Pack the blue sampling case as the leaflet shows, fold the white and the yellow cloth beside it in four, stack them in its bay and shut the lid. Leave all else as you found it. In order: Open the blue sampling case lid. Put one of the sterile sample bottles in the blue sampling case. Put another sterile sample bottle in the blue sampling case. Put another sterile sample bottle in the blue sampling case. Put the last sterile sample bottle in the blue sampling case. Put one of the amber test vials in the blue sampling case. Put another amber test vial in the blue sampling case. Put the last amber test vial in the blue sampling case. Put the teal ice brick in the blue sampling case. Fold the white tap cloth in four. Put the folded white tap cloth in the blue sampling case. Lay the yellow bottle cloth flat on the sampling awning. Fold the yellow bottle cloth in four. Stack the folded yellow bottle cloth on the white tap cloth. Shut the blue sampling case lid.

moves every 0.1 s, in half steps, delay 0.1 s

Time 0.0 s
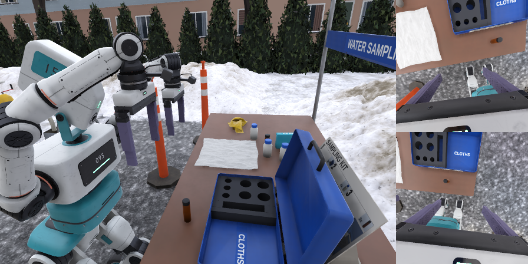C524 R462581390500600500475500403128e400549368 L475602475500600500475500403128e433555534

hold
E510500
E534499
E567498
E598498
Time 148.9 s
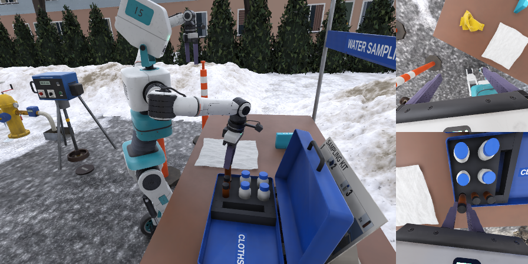C524 R527641460484598508457500410027e472558421 L491558633500600500539500408128e422512653

R500510500
R500510500
R502512500
R500512500
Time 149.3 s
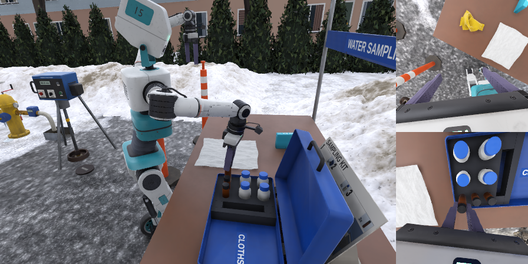C524 R527644459484598508457500410027e473559421 L491558633500600500539500408128e422512653

R500510500
R500510500
R500512500
R500512500
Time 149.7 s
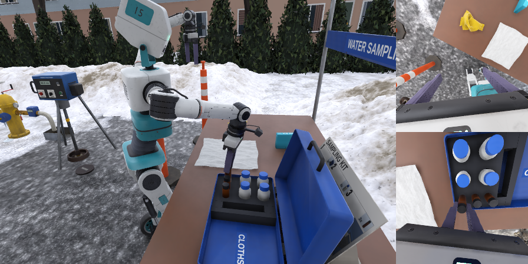C524 R527646459484598508457500410027e474559421 L491558633500600500539500408128e422512653

R500510500
R500510500
R500512500
R500512500
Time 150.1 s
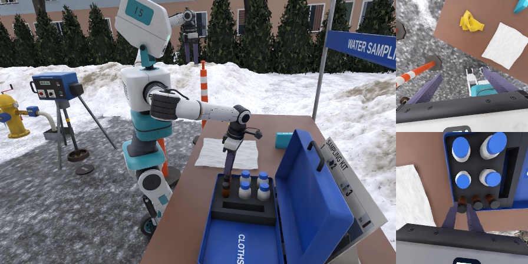C524 R527649459484598508457500410027e474559421 L491558633500600500539500408128e422512653

R500510500
R500510500
R500510500
R500510500
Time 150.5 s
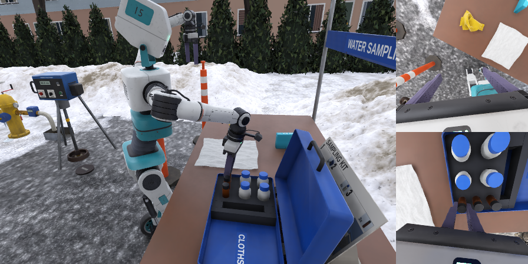C524 R527651460484598508457500410027e475560421 L491558633500600500539500408128e422512653

R500508500
hold
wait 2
R500500500
hold
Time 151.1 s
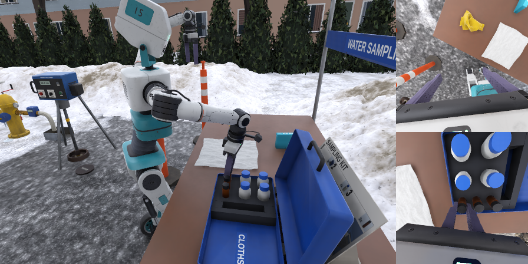C524 R527652460484598508457500410027e475560421 L491558633500600500539500408128e422512653

hold
hold
R500500500500500500510
R500500500500500500507
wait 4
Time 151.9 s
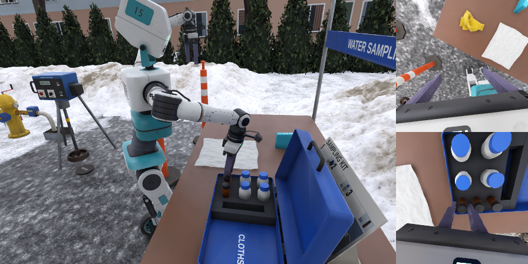C524 R527652460484598508457500410037e475560421 L491558633500600500539500408128e422512653

hold
hold
hold
hold
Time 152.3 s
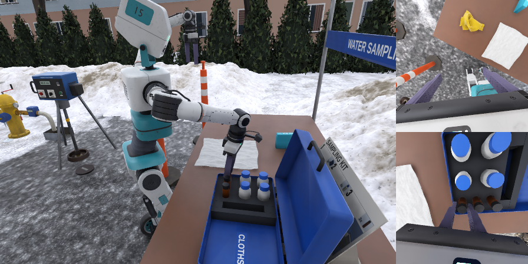C524 R527652460484598508457500410034e475560421 L491558633500600500539500408128e422512653

R500490500
R500476500
R500460500
R500452500500500498500
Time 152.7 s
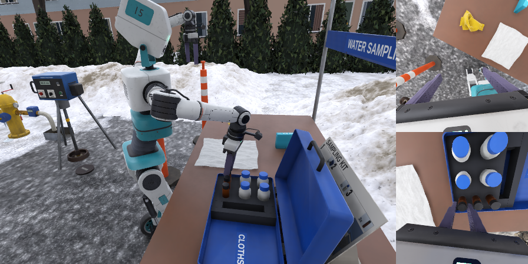C524 R527648459484598508457500410034e475559421 L491558633500600500539500408128e422512653

R507460503497496490500
R513474508494492485500
R527486520493490479500
R542494534492488473500
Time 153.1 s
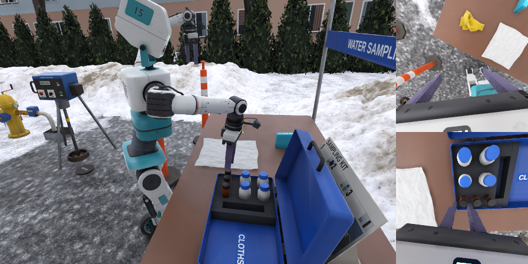C524 R529641461492600504461500408034e471557421 L491558633500600500539500408128e422512653

R554496548490488471500
R564496559490488471500
R569496564492488473500
R571496564492488473500
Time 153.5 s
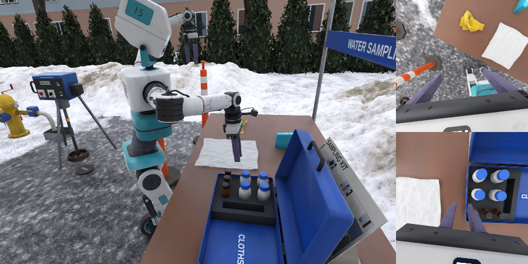C524 R542640472514599496470501405034e478561421 L491558633500600500539500408128e422512653

R571496564492488473500
R569496566492490473500
R569496566494492477500
R567496567496492484500
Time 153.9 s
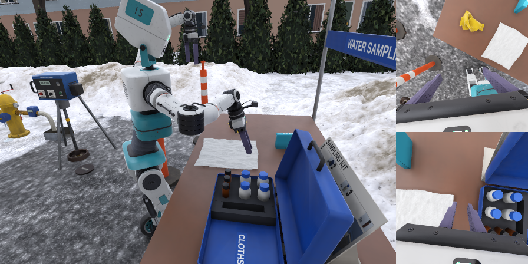C524 R557639487534594492478500402034e493575427 L491558633500600500539500408128e422512653

R567496567498494490500e569554556
R567498567498496490500e564542559
R565498567499496492500
R565498567499496492500
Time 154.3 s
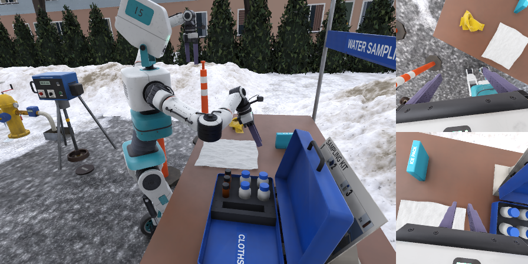C524 R572638502541591492482499402034e509587439 L491558633500600500539500408128e422512653

R565498567499496492500
R565498567499496492500
R567498565501496492500
R569498564501494492500
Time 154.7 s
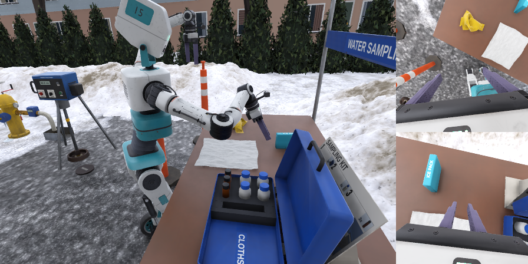C524 R587637517546589492485499401034e520593455 L491558633500600500539500408128e422512653

R571498564499494492500
R570498562499496492500
R570500562501496492500
R570502560501496494500
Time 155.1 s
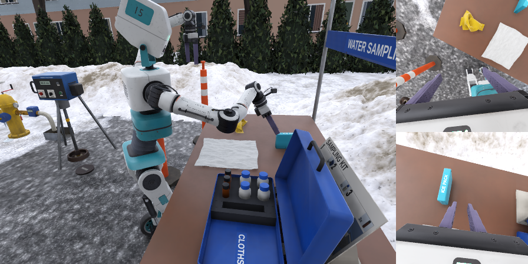C524 R602637531550586493488499401034e528594471 L491558633500600500539500408128e422512653

R569508552
R564518545
R554524536
R545522530
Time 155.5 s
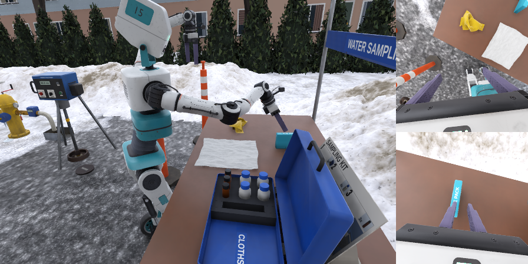C524 R616640542552585494489499401034e532592488 L491558633500600500539500408128e422512653

R536518521
R526514514
R513508508500500498500
hold
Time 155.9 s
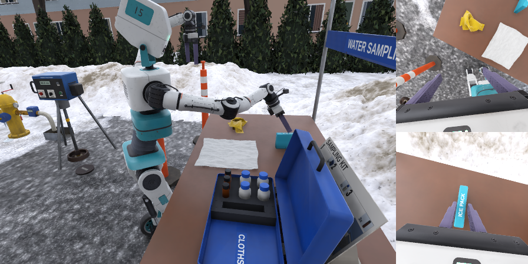C524 R623643547552585494489499401034e533591499 L491558633500600500539500408128e422512653

hold
hold
R502504498502500500518
R502506500
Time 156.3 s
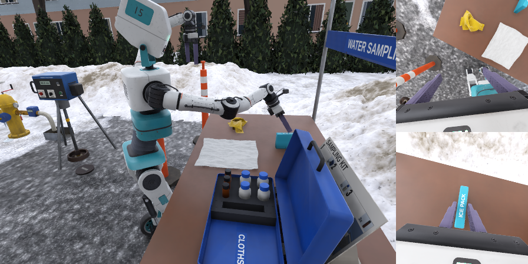C524 R623643547553585494489499401034e533591500 L491558633500600500539500408128e422512653

R502506500
R502508500
R502512500
R504514499
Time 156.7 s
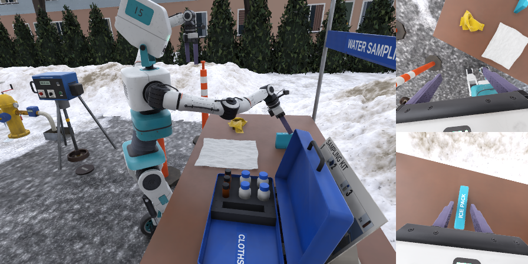C524 R624645547553585494489500401052e533591500 L491558633500600500539500408128e422512653

R506522499
R506530499
R508536499
R510536497
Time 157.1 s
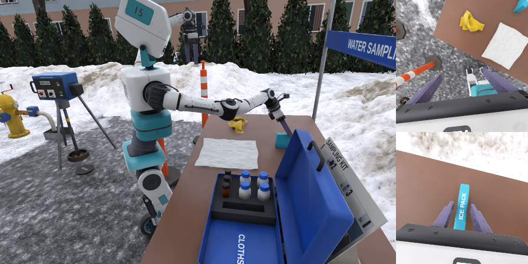C524 R625650546552585495489500401052e532593502 L491558633500600500539500408128e422512653

R508530497
R506522499
R504512499
hold
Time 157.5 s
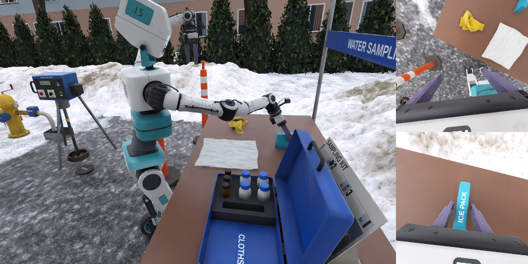C524 R627656546553585494489500401052e531594504 L491558633500600500539500408128e422512653

hold
R498500500500500500493
hold
hold
hold
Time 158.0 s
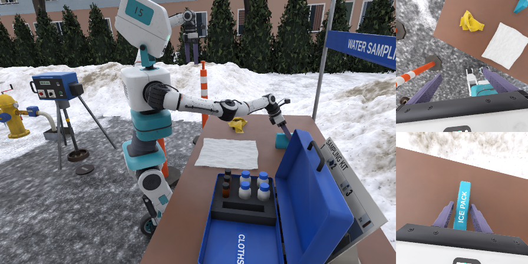C524 R627657546553585495490500401052e531595504 L491558633500600500539500408128e422512653

R502498500500500500493
hold
R500500500500500500493
hold
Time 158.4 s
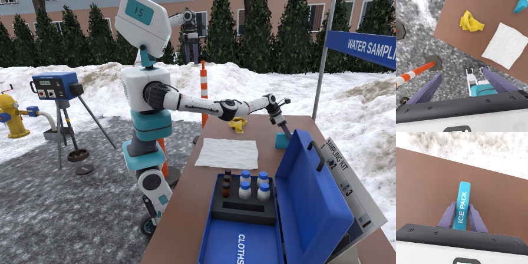C524 R627656546553585495490500401038e531594505 L491558633500600500539500408128e422512653

R500502500500500500493
hold
hold
R500502500500500500504
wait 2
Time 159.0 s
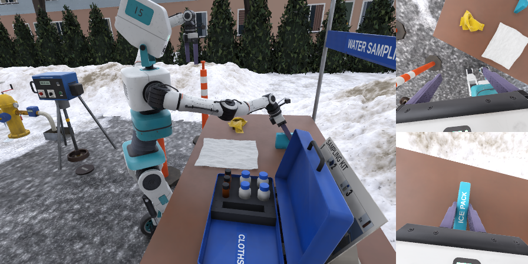C524 R627656546553585494489500401032e531594505 L491558633500600500539500408128e422512653

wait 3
R496490499
R494480499
R494464499502500498500
R490454500e505496477
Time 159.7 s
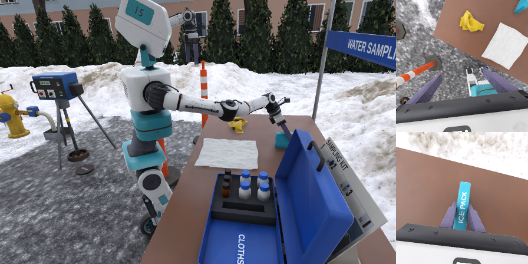C524 R626654546552585494489500401032e532594503 L491558633500600500539500408128e422512653

R483448495e504496471
R474450488500500500500
R462452477500502500500
R453456469
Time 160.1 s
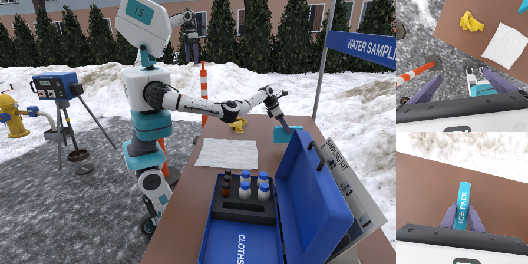C524 R621644544553585494489500401032e532593496 L491558633500600500539500408128e422512653

R445462460
R442468452500502500500
R441472446
R441476444
